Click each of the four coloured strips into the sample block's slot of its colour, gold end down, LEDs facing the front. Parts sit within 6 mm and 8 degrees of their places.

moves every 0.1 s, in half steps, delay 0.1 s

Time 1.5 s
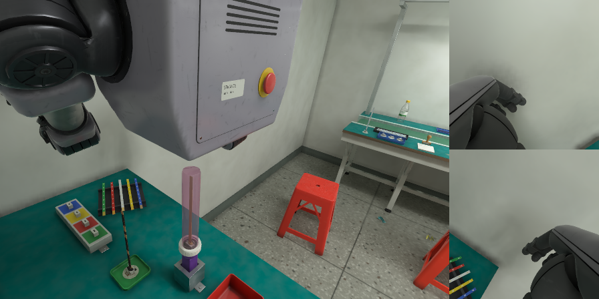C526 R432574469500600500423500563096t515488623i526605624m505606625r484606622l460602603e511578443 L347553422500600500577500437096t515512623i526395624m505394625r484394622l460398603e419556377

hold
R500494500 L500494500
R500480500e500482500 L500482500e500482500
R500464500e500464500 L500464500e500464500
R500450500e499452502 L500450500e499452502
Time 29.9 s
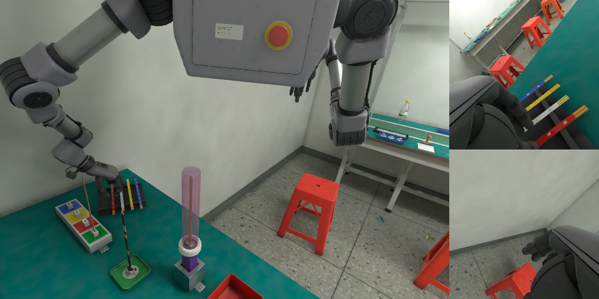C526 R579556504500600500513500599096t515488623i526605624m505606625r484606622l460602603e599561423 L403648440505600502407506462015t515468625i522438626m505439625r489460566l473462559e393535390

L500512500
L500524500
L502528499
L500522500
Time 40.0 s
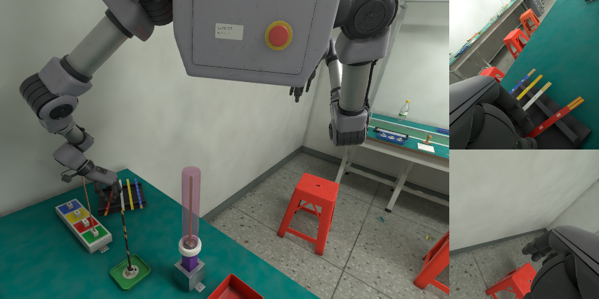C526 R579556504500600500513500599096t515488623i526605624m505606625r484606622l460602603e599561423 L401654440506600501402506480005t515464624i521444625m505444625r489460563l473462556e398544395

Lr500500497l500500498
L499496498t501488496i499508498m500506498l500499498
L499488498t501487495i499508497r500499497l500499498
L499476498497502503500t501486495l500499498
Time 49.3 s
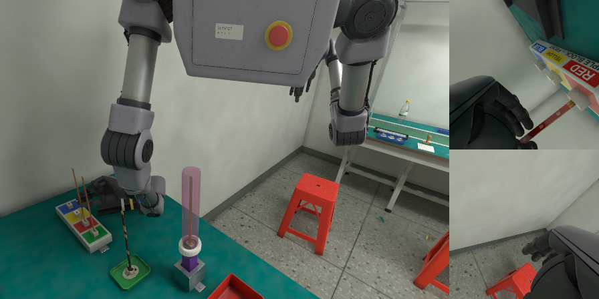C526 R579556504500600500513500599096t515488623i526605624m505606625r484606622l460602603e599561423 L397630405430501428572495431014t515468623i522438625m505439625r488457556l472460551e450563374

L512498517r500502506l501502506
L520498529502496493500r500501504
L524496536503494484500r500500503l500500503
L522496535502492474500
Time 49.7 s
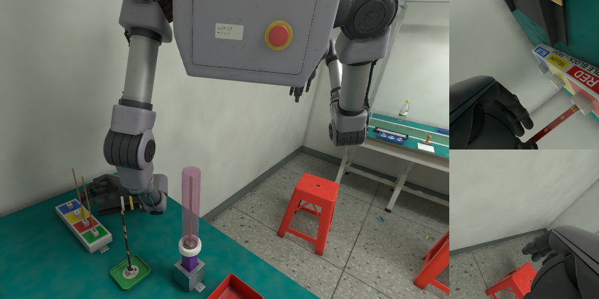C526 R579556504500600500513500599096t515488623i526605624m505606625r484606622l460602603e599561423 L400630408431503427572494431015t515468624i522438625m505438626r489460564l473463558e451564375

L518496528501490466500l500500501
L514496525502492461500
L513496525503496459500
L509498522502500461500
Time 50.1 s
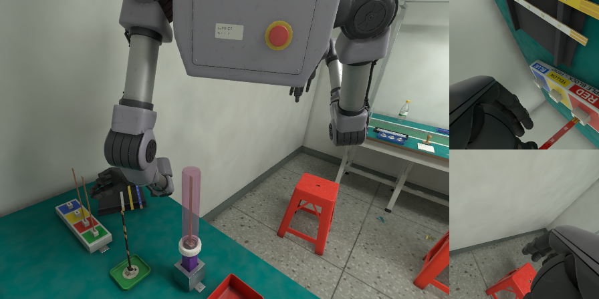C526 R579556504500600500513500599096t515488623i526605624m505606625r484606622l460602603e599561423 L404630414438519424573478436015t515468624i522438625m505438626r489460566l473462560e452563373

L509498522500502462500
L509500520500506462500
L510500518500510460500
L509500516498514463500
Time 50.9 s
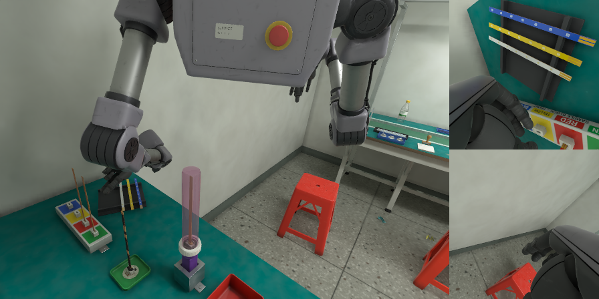C526 R580556504500600500513500599096t515488623i526605624m505606625r484606622l460602603e599561423 L409631423448550430542443429015t515468624i522438625m505438626r489460566l473462560e443558367

L507502515498524469500
L506502513496526470500
L507502515497528472500
L507502515497528472500
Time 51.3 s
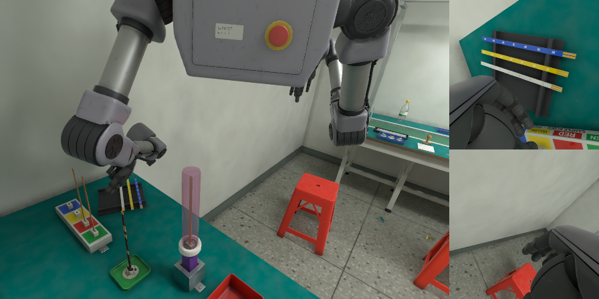C526 R579556504500600500513500599096t515488623i526605624m505606625r484606622l460602603e599561423 L410632426449560438515435425015t515468624i522438625m505438626r489460566l473462560e436555365

L507504515495528472500
L505502515496528474500
L506502513498530473500
L506504511498530473500
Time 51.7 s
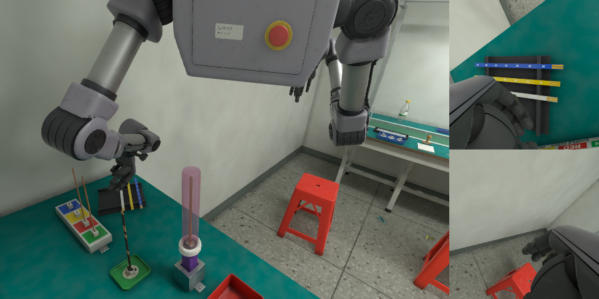C526 R580556504500600500513500599096t515488623i526605624m505606625r484606622l460602603e599561423 L412633430450569448483433428015t515468624i522438625m505438626r489460566l473462560e425550365

L504504513498530473500
L505504515498530475500
L504506513498532475500
L504506513498532475500
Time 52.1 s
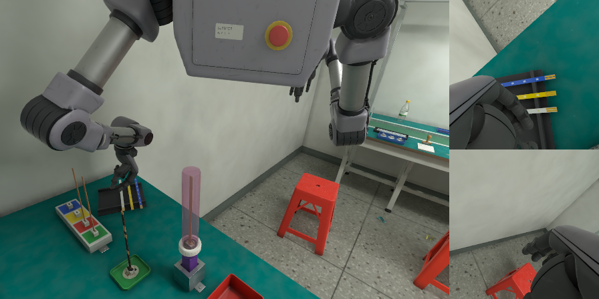C526 R579556504500600500513500599096t515488623i526605624m505606625r484606622l460602603e599561423 L413634433452576457458437435015t515468624i522438625m505438626r489460566l473462560e418547367

L502506514500530475500
L503506516501528472500
L503508516501528472500
L504508518503528472500
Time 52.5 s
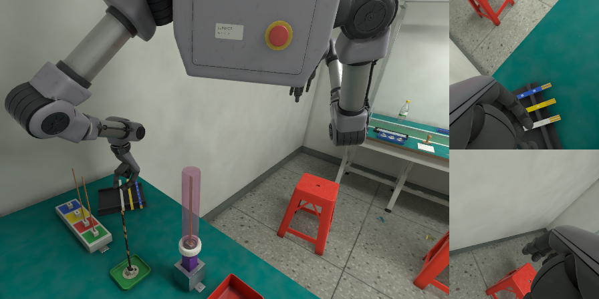C526 R579556504500600500513500599096t515488623i526605624m505606625r484606622l460602603e599561423 L414636436458585467433447448015t515468624i522438625m505438626r489460566l473462560e408543372

L504510518505526471500
L502512518506522468500
L504514520510520465500
L505516522514514466500
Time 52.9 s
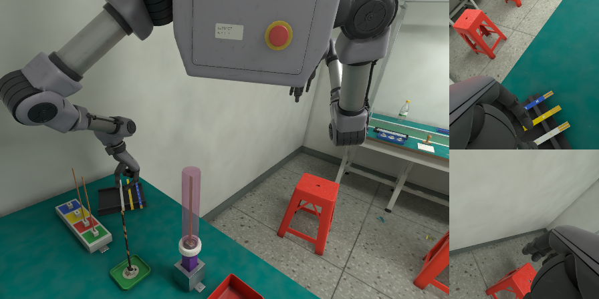C526 R579556504500600500513500599096t515488623i526605624m505606625r484606622l460602603e599561423 L415638440472593477415464461015t515468624i522438625m505438626r489460566l473462560e400539378

L502520520519510467500
L502526518523504467500
L502528518524498469500
L502530514520494477500
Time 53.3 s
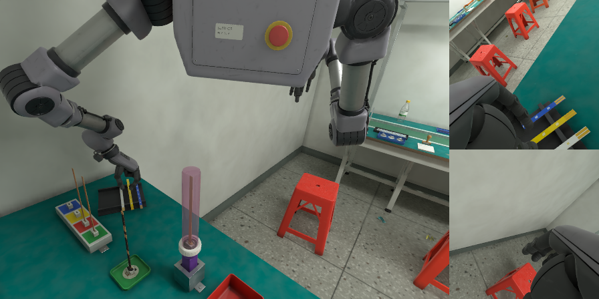C526 R579556504500600500513500599096t515488623i526605624m505606625r484606622l460602603e599561423 L417643445493599491407490466015t515468624i522438625m505438626r489460566l473462560e396538385

L503528510517494486500
L503518501
hold
L500500500
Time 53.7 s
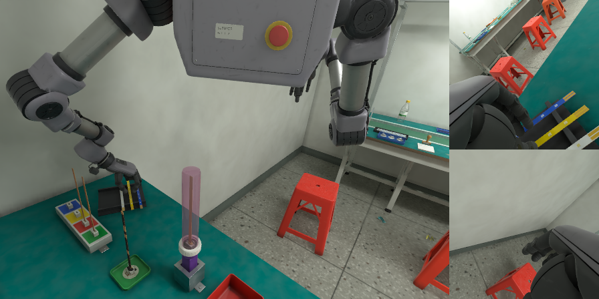C526 R580556504500600500513500599096t515488623i526605624m505606625r484606622l460602603e599561423 L418648448505600502408506462015t515468624i522438625m505438626r489460566l473462560e398541387

hold
hold
L502512499
L502524499
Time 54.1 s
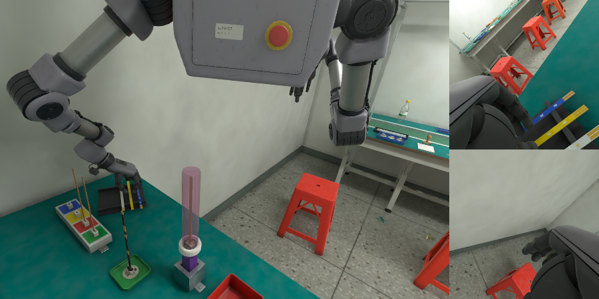C526 R579556504500600500513500599096t515488623i526605624m505606625r484606622l460602603e599561423 L418648448505600502408505462015t515468624i522438625m505438626r489460566l473462560e398541387

L502526499
L500522500
L500514500
L500510500
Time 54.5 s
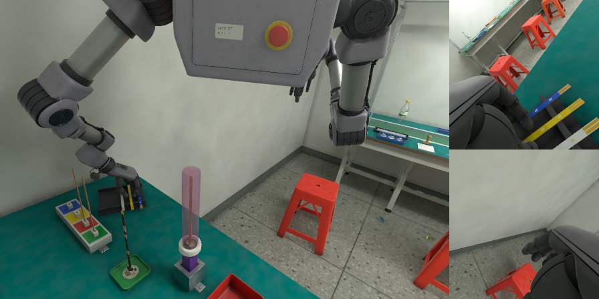C526 R579556504500600500513500599096t515488623i526605624m505606625r484606622l460602603e599561423 L418654448505600502408506462015t515468624i522438625m505438626r489460566l473462560e403546388

hold
hold
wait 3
Lt500497500i500503500m500504499
Lt500496500i500504500m500506499
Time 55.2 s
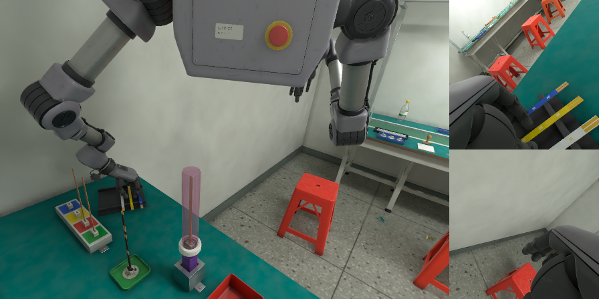C526 R579556504500600500513500599096t515488623i526605624m505606625r484606622l460602603e599561423 L418654448505600502408505462015t515468624i522438625m505438626r489460566l473462560e403546389

Li500504500m500505500
Lt500496500i500504500m500504500
Lt500501500i500504500m500504500
Lt501500500i500501500m500501500
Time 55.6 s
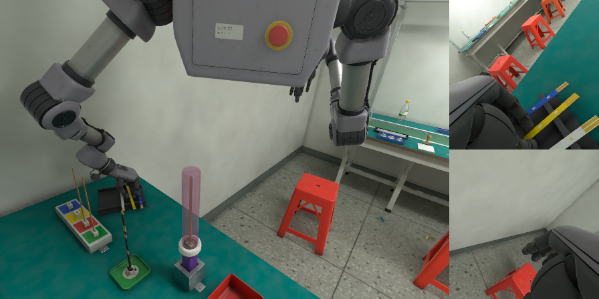C526 R579556504500600500513500599096t515488623i526605624m505606625r484606622l460602603e599561423 L418654448505600502408505462007t515465624i521442625m505444625r489460566l473462560e403546389

Lt501495498i500501499m500502499l500500499
Lt501489497i500502499m500502498r500500497l500500497
Lt501488497i500503499m500503498
Lt500491497i500504498m500504498r500500497
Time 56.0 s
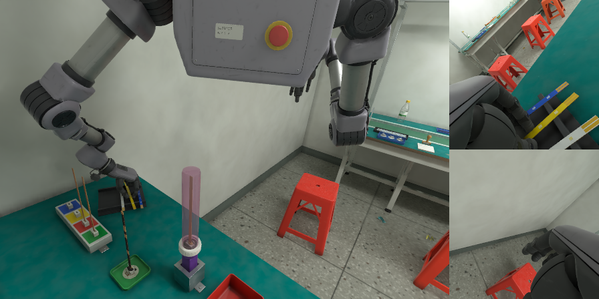C526 R579556504500600500513500599096t515488623i526605624m505606625r484606622l460602603e599561423 L418654448505600502408505462006t515464624i521442625m505445625r489460565l473462559e403546389

Li500506498m500505498r500500497l500500498
Ll500500498
Li500505499r500500497l500500498
L500496500t501488496i500506498m500506497r500499497l500500498
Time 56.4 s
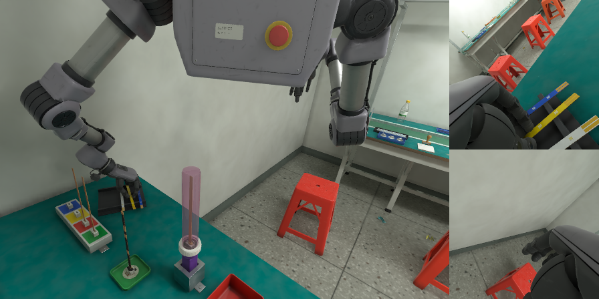C526 R579556504500600500513500599096t515488623i526605624m505606625r484606622l460602603e599561423 L418654448505600502408505462005t515464624i521443625m505444625r489460561l473462556e403546389

L499488498t501487496l500499498
L497476497496502501500r500499497l500499498
L492462496493506504500l500499498
L489456493487510513500
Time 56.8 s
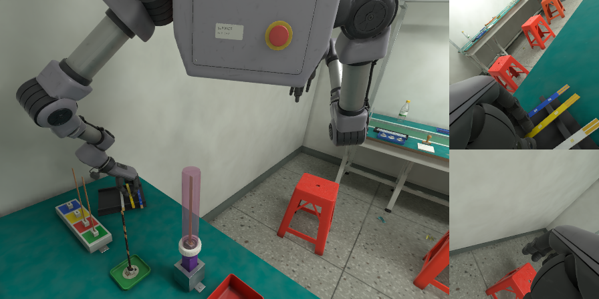C526 R579556504500600500513500599096t515488623i526605624m505606625r484606622l460602603e599561423 L417651447505600501407505463004t515463624i521443625m505445625r488459558l473462553e401544388

L486452490482514523500m500507497r500499499l500499499
L485456486482514529500
L485462486483512531500
L482466485484506535500
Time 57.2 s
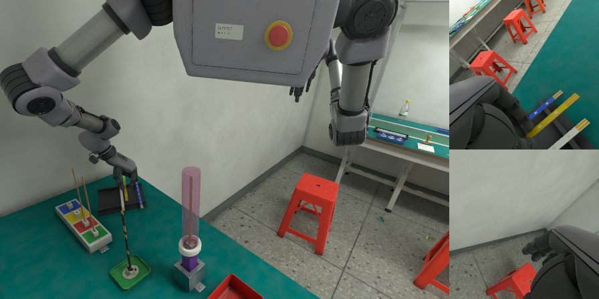C526 R579556504500600500513500599096t515488623i526605624m505606625r484606622l460602603e599561423 L414642445490599490405488471004t515463624i521443625m505445625r488458556l472461552e395537386

L482472485489500537500
L482474483491494537500
L482478483495488537500
L483480487497484537500
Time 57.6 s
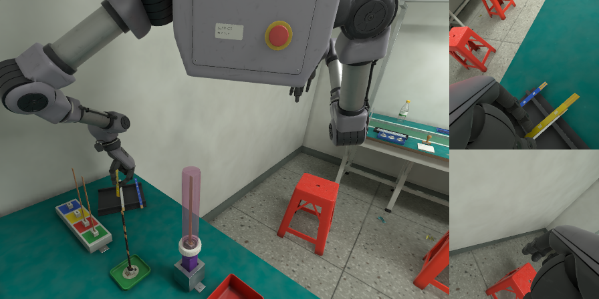C526 R580556504500600500513500599096t515488623i526605624m505606625r484606622l460602603e599561423 L409634441462591480413458474004t515463624i521443625m505445625r488458556l472461552e397535380

L485484486499480534500
L485486486502478531500
L483488487504476532500
L485490486506474530500
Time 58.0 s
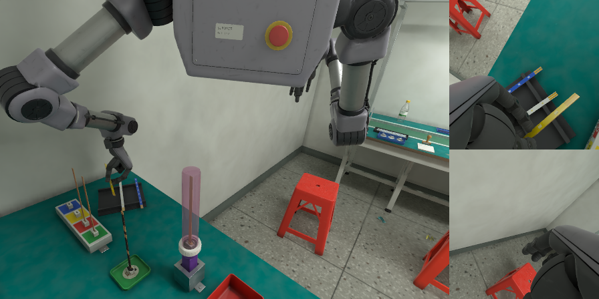C526 R579556504500600500513500599096t515488623i526605624m505606625r484606622l460602603e599561423 L405631438447581474428441463004t515463624i521443625m505445625r488458556l472461552e401538375

L488490489505472528500
L486492490505472528500
L486492490507474527500
L486494490507474527500
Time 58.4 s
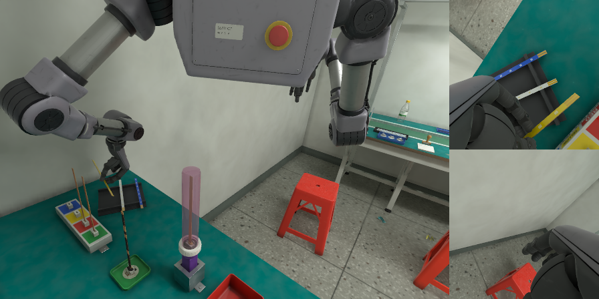C526 R579556504500600500513500599096t515488623i526605624m505606625r484606622l460602603e599561423 L402628435437570465451430449004t515463624i521443625m505445625r488458556l472461552e409542370

L486494488507472527500
L486494490509472529500
L486494490509474529500
L486496490507474527500
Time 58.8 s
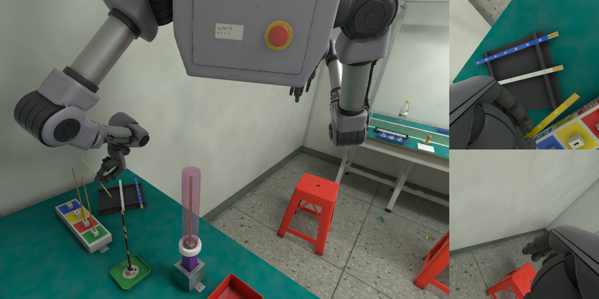C526 R579556504500600500513500599096t515488623i526605624m505606625r484606622l460602603e599561423 L398626432432558454480426435004t515463624i521443625m505445625r488458556l472461552e419548367

L486496490507474529500
L484496490508476531500
L486498490506478532500
L486498488506478532500
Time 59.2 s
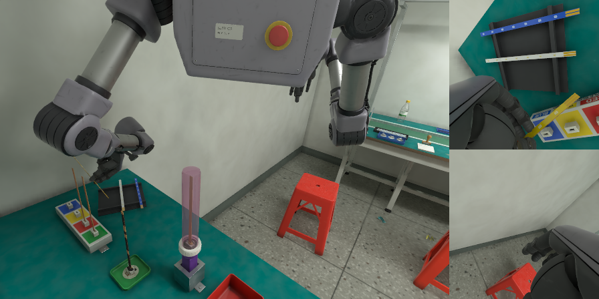C526 R580556504500600500513500599096t515488623i526605624m505606625r484606622l460602603e599561423 L395625429431546444508429430004t515463624i521443625m505445625r488458556l472461552e427553368

L486498488506478532500
L483498487507480534500
L483498487507482535500
L483500487506484536500
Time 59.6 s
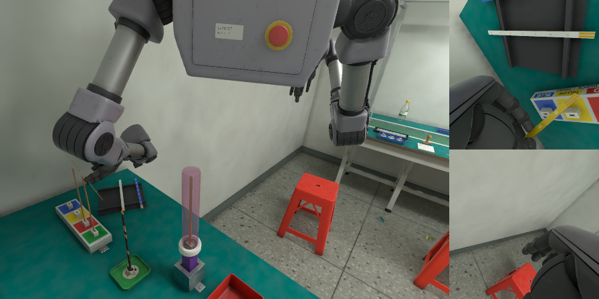C526 R579556504500600500513500599096t515488623i526605624m505606625r484606622l460602603e599561423 L392624427431534436532436430004t515463624i521443625m505445625r488458556l472461552e431556369

L483502487506488536500
L482502485504490539500
L481504481504492539500
L479506480504494537500
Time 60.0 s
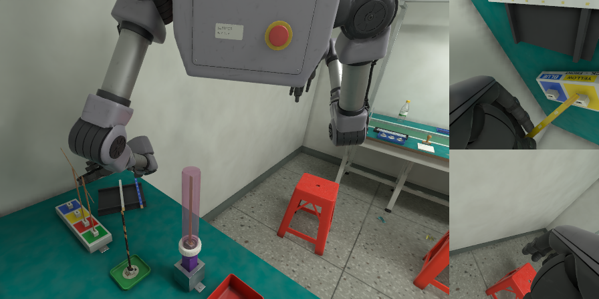C526 R579556504500600500513500599096t515488623i526605624m505606625r484606622l460602603e599561423 L388624424430519431554451432004t515463624i521443625m505445625r488458556l472461552e436559373

L478508478502498533500
L478508478500500525500
L480510479500500513500
L484506484
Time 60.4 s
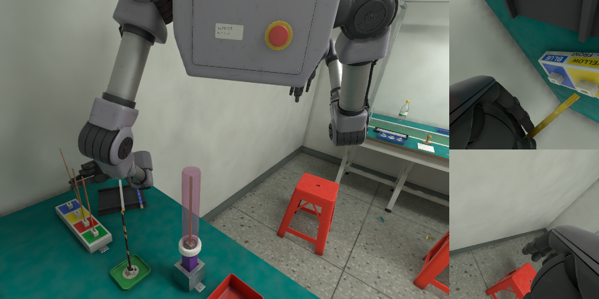C526 R580556504500600500513500599096t515488623i526605624m505606625r484606622l460602603e599561423 L383625418430502429567467433004t515463624i521443625m505445625r488458556l472461552e437562377

hold
L499502498
hold
hold
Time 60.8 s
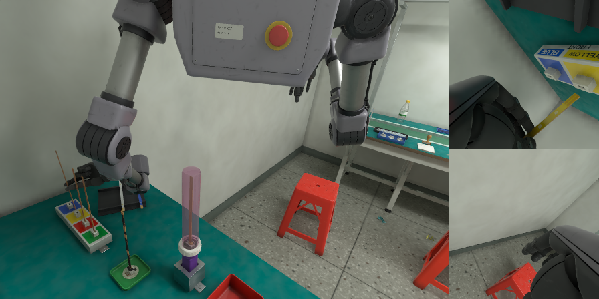C526 R579556504500600500513500599096t515488623i526605624m505606625r484606622l460602603e599561423 L382625417430502429567467433004t515463624i521443625m505445625r488458556l472461552e437561376

hold
L502506499501498502500
L503512501501498504500
L503512501
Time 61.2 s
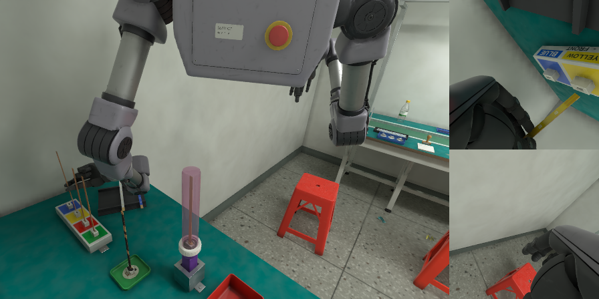C526 R579556504500600500513500599096t515488623i526605624m505606625r484606622l460602603e599561423 L382627417430502428568469433004t515463624i521443625m505445625r488458556l472461552e438562378

L499508503
L496506501
L495504504503500503500
L502502499508500510500
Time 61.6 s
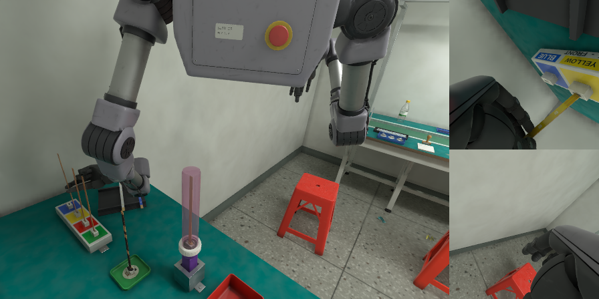C526 R579556504500600500513500599096t515488623i526605624m505606625r484606622l460602603e599561423 L382628417430502428568470433004t515463624i521443625m505445625r488458556l472461552e438563379

L508502493511500515500
L510504492509500510500
hold
L500500500
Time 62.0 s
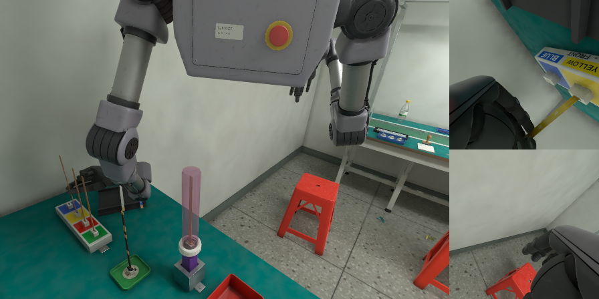C526 R580556504500600500513500599096t515488623i526605624m505606625r484606622l460602603e599561423 L383629416430501428570479432004t514463624i521443625m505445625r488458556l472461552e440563380

hold
L502500499501500502500t503484494i499508497m500509496l500499500
L507504496505500509500t505472487i499514494m500514492r500500501
L511506490511500513500t506464481i498519491m500518489
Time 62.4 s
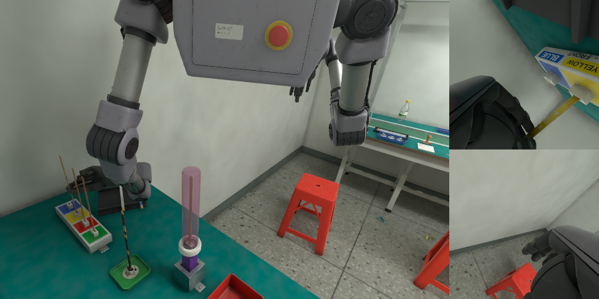C526 R579556504500600500513500599096t515488623i526605624m505606625r484606622l460602603e599561423 L383629416430501428570480432004t515463624i521444625m505445625r488458556l472460551e440563380

L511508490510500511500r500499500
L508508491507500508500m500518489
L505510496504500505500l500500499
L504512499503500501500
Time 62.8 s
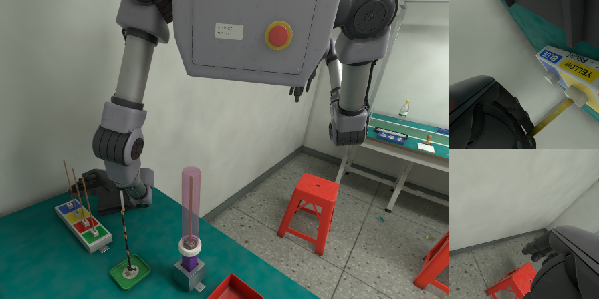C526 R579556504500600500513500599096t515488623i526605624m505606625r484606622l460602603e599561423 L385630414430500428571490431002t515462623i521444625m505445625r488457556l472460552e442565381

L502514499
L504514499501500497500
L505514496
hold
